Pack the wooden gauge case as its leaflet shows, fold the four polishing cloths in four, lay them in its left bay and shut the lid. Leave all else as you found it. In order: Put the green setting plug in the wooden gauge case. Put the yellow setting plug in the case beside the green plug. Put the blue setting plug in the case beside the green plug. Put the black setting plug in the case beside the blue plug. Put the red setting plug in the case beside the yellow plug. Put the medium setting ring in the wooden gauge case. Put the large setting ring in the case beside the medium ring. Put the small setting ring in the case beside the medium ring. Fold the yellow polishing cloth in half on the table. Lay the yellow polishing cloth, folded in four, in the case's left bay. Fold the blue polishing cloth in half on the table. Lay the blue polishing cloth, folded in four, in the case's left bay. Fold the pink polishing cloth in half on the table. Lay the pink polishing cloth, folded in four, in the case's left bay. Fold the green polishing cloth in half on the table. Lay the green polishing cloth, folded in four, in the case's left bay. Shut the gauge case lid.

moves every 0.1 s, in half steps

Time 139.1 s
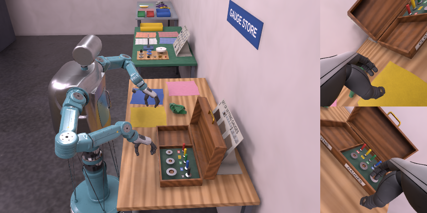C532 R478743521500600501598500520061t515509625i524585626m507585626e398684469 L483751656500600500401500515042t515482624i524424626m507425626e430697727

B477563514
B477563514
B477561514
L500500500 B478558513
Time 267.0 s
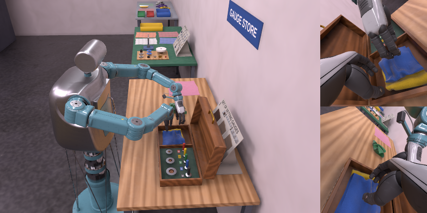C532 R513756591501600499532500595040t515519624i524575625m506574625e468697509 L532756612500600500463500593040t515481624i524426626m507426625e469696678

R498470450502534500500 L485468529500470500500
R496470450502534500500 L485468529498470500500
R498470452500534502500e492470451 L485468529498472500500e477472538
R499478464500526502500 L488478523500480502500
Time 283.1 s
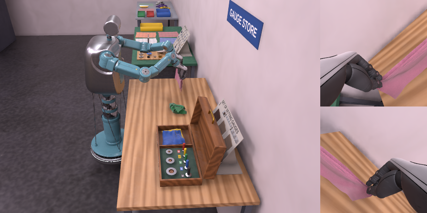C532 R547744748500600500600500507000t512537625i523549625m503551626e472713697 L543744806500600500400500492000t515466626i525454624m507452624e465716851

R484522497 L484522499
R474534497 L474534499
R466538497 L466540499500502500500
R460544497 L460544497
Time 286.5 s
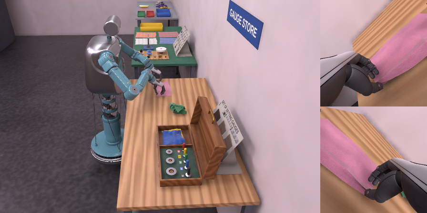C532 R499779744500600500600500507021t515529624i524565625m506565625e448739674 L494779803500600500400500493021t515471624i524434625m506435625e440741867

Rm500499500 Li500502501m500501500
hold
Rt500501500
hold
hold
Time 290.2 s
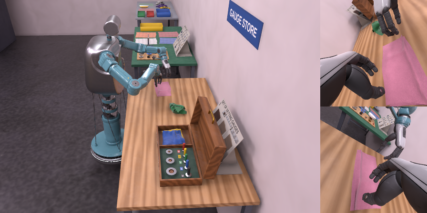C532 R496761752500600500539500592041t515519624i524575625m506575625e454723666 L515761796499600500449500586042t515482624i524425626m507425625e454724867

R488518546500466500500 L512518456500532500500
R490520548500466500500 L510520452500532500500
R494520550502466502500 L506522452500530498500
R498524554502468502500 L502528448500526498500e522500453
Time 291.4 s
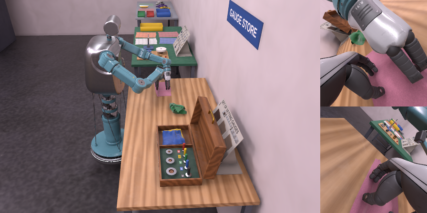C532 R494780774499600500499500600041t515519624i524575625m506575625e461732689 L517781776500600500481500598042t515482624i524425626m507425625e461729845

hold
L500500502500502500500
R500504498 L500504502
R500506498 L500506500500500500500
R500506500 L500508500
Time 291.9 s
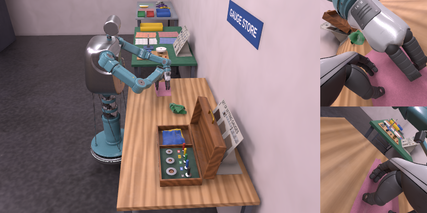C532 R494781773499600500499500600041t515519624i524575625m506575625e461732688 L516781776500600500482500598042t515482624i524425626m507425625e461729845

R500506500 L500508500
R500508500 L500510500
R500508500 L500512500
R500510500 L500510500
Rt500504500i500498500m500498500 Lt501496500i500503500m500502501
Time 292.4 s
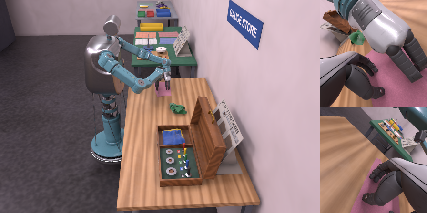C532 R494782774500600500499500600042t515518624i524575625m506575625e461732689 L517782776500600500482500598042t515482624i524425625m506426625e460730845

Rt500506500i500496500m500496500 Lt501494500i500505500m500504500
Ri500496500m500496500 Lm500504500
R500508498i500495500m500496500 Lt500495500i500505500m500505500
Rt500505500i500495500m500496500 Lt500495500i500505500m500504500
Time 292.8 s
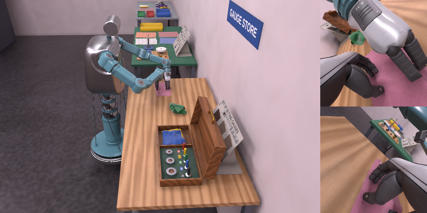C532 R494782773500600500499500600035t515521624i524571625m506571625e461732689 L517782775500600500482500598034t515478624i524429625m506430625e460730844

R500508500t500505500m500496500 Li500505500m500504500
Ri500495500m500496500 Lt500495500i500505500m500504500
Rt500505500i500495500m500496500 Lt500495500i500506500m500504500
Rt501506500i500495500m500496500 Lt500495500i500506500m500504500
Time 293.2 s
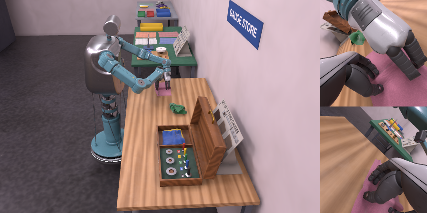C532 R495782773500600500499500600028t515524625i524566625m506566625e461732689 L517782775500600500482500598025t515474625i524434626m507435625e460730844

Ri500495500m500496500 L500510504t500495500i500506500m500504500
Rt501507500i500495500m500496501 Lt500495500i500506500m500504501
Rt500507500i500494500m500496501 Lt500495500i500506500m500504501
R500508500i500494500m500495500 Lt500494500i500507500m500505500
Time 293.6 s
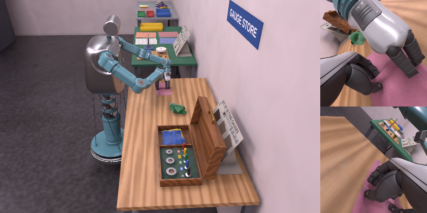C532 R495781774500600500499500600020t515527625i524562626m506562626e461732689 L517781775500600500482500598016t515470625i524439626m507439625e460730845

Rt500501499i500494499m500494499 Lt500494500i500507500m500506500
Ri500493499m500494499 Lt500494500i499507500m500506500
Ri500494500m500495500 L500510504t500493499m500506500
Ri500495500m500495500 Lt500492499i499502498m500506499
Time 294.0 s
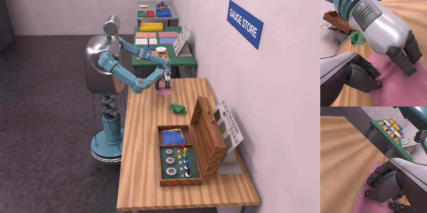C532 R495782774500600500499500600012t514528624i524554626m506556625e461732689 L517781775500600500482500598007t515467626i524445627m507445626e460730845

Ri499494500m500495500 Lt500496499i499501498m500507499
Ri499494499m500494500 Lt500492498i499507498m499503499
Rm500495500 Lt501485495i498511498m499506497
Rm500494500 Lt502477492i497514496m499508495
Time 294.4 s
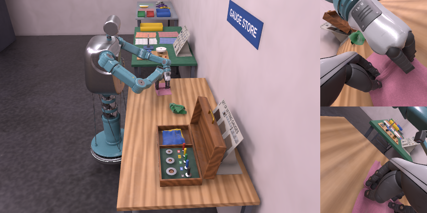C532 R495781774500600501499499600007t514528624i524549625m506551626e461733689 L516781776500600500482500598002t515465625i524448626m506448626e460729845

R498510496t501509499i499496499m500497498 Lt503475490i496514494m499509494
Rt502518496i498494498m499494496 Li496513495m499509495
Rt503524493i497491496m499491494
Rt503522493
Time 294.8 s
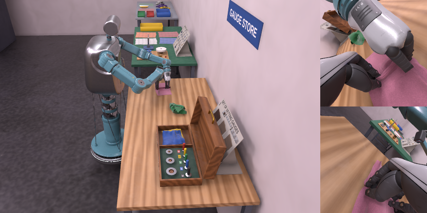C532 R495782774500600501499499600001t514531624i523546624m507549625e461733689 L516782776500600500482500598000t514464625i523449626m507449625e460730845

Rt503522493i497491496 L502508502i497513495
Rt503523492m497490495
hold
Rm497489495
hold
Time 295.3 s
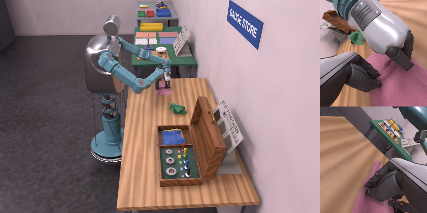C532 R495781774500600500499500600000t514531624i523545624m506548625e461732689 L516782775500600500482500598000t514464625i524450626m507449625e460730845

hold
R498500498 L500498502
R500488498 L500486502
R500472500 L502470502
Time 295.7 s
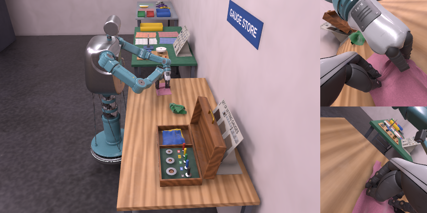C532 R495780773499600500499500600000t513535623i522541622m504548626e461732689 L516780776499600500482499598000t514464625i524450626m507449625e461729845

R500458500500502500500 L502456502
R500450498 L502450502
R502450498 L504450500
R502452498 L506450498
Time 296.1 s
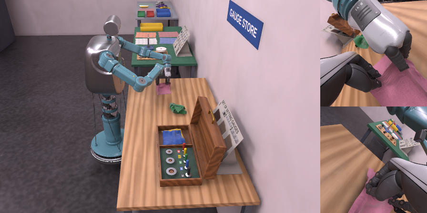C532 R495770773500600500500500600000t514535623i522541622m504548626e463728687 L517770776500600500482499598000t514464625i524450626m507449625e462726847

R504452498 L506450498
R504452496 L506448498
R504452496 L506450498
R504452498 L506450498
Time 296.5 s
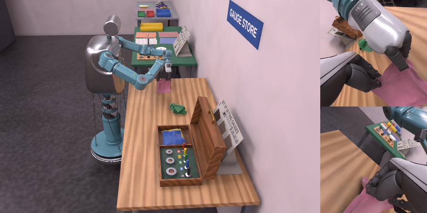C532 R496759773500600500500500600000t514535623i522541622m504548626e465724687 L518759775500600500482499598000t514464625i524450626m507449625e464721847

R506452498 L508450498
R508452500 L512450502
R512454502500498500500 L514452505
R518456507 L518456509500498500500
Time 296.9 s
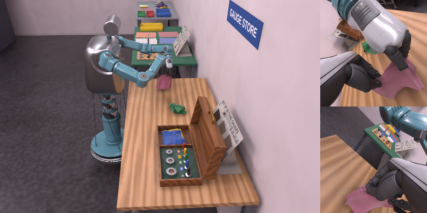C532 R498749773500600500499500600000t513535623i522541622m504548626e468719688 L520749776500600500482500598000t514464625i524450626m507449625e466716846

R522460509500498500500 L524456513
R524460511500498500500 L525458515500496498500
R524460513500496500500 L525458515
R524458513500496500500 L523460515500496500500
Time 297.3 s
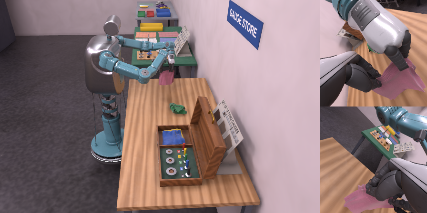C532 R503741775500600500496500600000t514535623i522541622m504548626e471714693 L525741779500600500479500598000t514464625i524450626m507449625e468711845

R524460511 L524460513
R520470509500498500500 L520468511500498500500
R514480505 L514478509
R506490504
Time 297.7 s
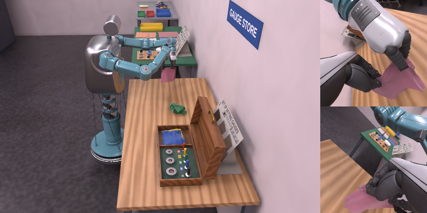C532 R507735777499600500495500600000t514535623i522541622m504548626e473709697 L528735780500600500478500598000t514464625i524450626m507449625e470706844

hold
hold
hold
hold
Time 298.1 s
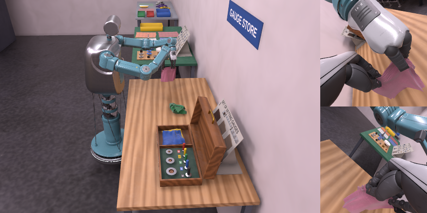C532 R507735777500600500495500600000t514536623i522541622m504548626e473709698 L528735780500600500478500598000t514464625i524450626m507449625e470706843

hold
hold
R500502500 L500500502
R500502512 L499502514
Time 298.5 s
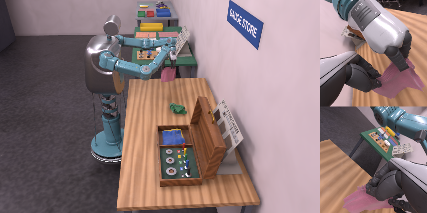C532 R507735777500600500495500600000t514536623i522541622m504548626e473709698 L528734781500600500478500598000t514464625i524450626m507449625e470706843

R497504526 L497502528e493500528
R492504544 L492504544
R490504554e507490538 L490502554
R490504558 L490502558
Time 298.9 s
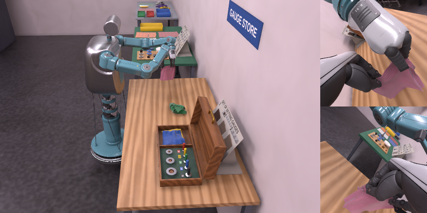C532 R505735786499600500495500600000t514536623i522541622m504548626e474708704 L527735790500600500478500598000t514464625i524450626m507449625e468706850

R490504558 L490504560500500500500
R490504560 L490504560
R490504560 L490504560
R490504560500500498500 L488504560
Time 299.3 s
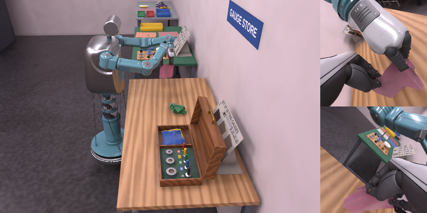C532 R503736799499600500495500600000t514536623i522541622m504548626e475707714 L525736802500600500478500597000t514464625i524450626m507449625e465708859

R490504560 L488504560
R490504560e498480550 L490502560
R490504558e498472546 L490504558
R492502544e499476534 L492502544500498500500
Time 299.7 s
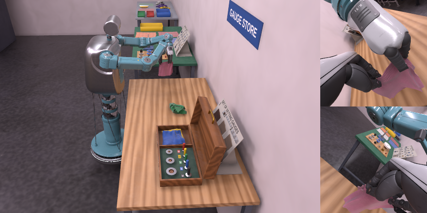C532 R501736811500600500494500600000t513536623i522541622m504548626e474703724 L523736814500600500477500597000t514464625i524450626m507449625e460709867

R495502528e499484522 L495502528
R499502514 L497502514
R500502504500500500500 L500500504
hold
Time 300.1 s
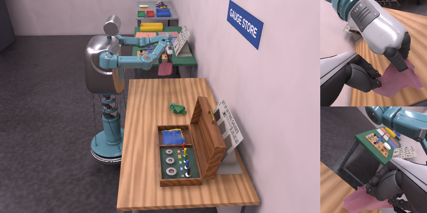C532 R501736813500600500494500600000t513536623i522541622m504548626e474701727 L522736817500600500477500597000t514464625i524450625m507449625e459710870

hold
hold
hold
B500497500
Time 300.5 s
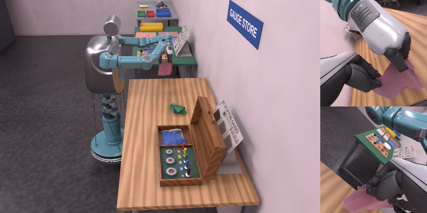C532 R501736813500600500494500600000t513536623i522541622m504548626e474701727 L522736817500600500477500597000t514464625i524450625m507449625e459710869

R500500500 B500491499
L500500498 B501484498
B501478498
B502472497
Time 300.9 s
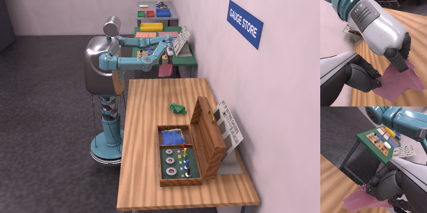C532 R502737805500600500495500600000t513536623i522541622m504548626e474701720 L523736808500600500477500597000t514464625i524451625m507449625e460710863

B502466497
B502460496
B502455496
B502450495
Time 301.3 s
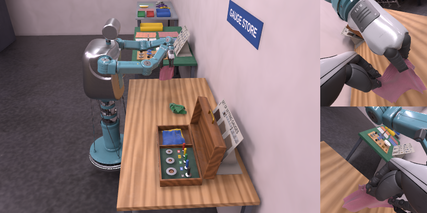C532 R504736785500600500496500600000t513536623i522541622m504548626e475701702 L525736788500600500478500598000t514464625i524451625m507449625e462710845

B502445495
B503441494
B503438494
B503435493
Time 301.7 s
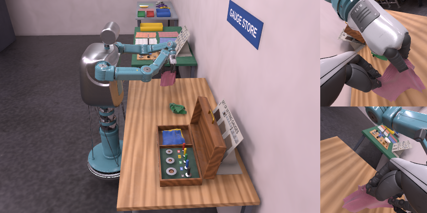C532 R506737756500600500498500600000t513536623i522541622m504548626e476701675 L527736759500600500480500598000t514464625i524451625m507449625e465710818

B503433493
B503431493
B503429493
B503428493
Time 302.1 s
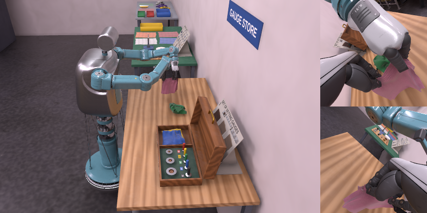C532 R508736722500600500500500600000t513536623i522541622m504548626e476701642 L529736725500600500482500598000t514464625i524451625m507449625e468710785

B503429493
B503430493
B503431493
B503432494
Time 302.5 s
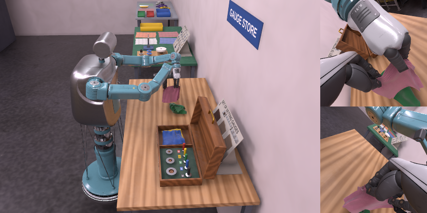C532 R509736693500600500502500600000t513536623i522541622m504548626e475701609 L530736695500600500484500599000t514464625i524451625m507449625e471710752

B503434494
B503437494
B503441494
B503445494
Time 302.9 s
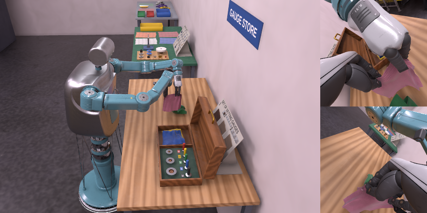C532 R509736659500600500504500600000t513536623i522541622m504548626e474701579 L531736660500600500486500599000t514464625i524451625m507449625e473710722

B502450495
B502455496
B502460496
B502465496
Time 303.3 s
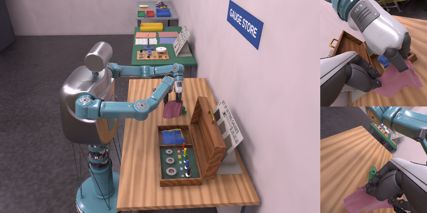C532 R509736638500600500506500600000t513536623i522541622m504548626e473701557 L531736639500600500488500599000t514464625i524451625m507449625e473710701

B501471497
B501477498
B501484499
B500491499
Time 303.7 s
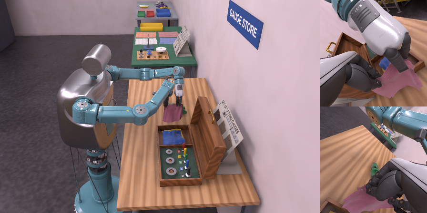C532 R509736628500600500506500600000t513536623i522541622m504548626e472701546 L531736629500600500488500599000t514464625i524451625m507449625e474710689

B500496500
hold
hold
hold
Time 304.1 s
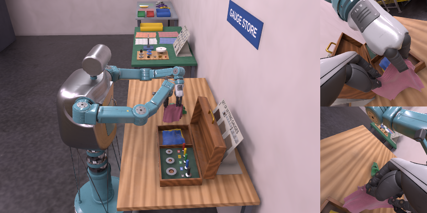C532 R509736628500600500506500600000t513536623i522541622m504548626e472701545 L531736629500600500488500599000t514464625i524451625m507449625e474710689

hold
hold
hold
hold
